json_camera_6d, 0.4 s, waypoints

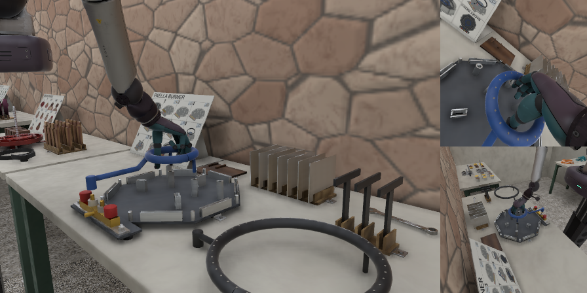R -142 36 1003, 6 97 25, 74 -21 64, 67, tips 6 -2 125, 21 92 127, 4 68 125, -12 82 125, -19 34 62. Base. Camera 1189, -2 -98 -22
{"arm": {"position": [-0.142, 0.036, 1.003], "rotation": [-0.672, -0.141, 0.727, 0.738, -0.211, 0.641], "gripper": 0.067, "thumb": [0.006, -0.002, 0.125], "index": [0.021, 0.092, 0.127], "middle": [0.004, 0.068, 0.125], "ring": [-0.012, 0.082, 0.125], "little": [-0.019, 0.034, 0.062]}, "base": [0.000, 0.000, 0.000]}

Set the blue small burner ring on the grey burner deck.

{"arm": {"position": [-0.142, 0.048, 1.006], "rotation": [-0.672, -0.148, 0.726, 0.739, -0.204, 0.642], "gripper": 0.096, "thumb": [0.008, -0.032, 0.113], "index": [0.026, 0.105, 0.124], "middle": [0.004, 0.068, 0.125], "ring": [-0.018, 0.095, 0.124], "little": [-0.018, 0.034, 0.062]}, "base": [0.000, 0.000, 0.000]}
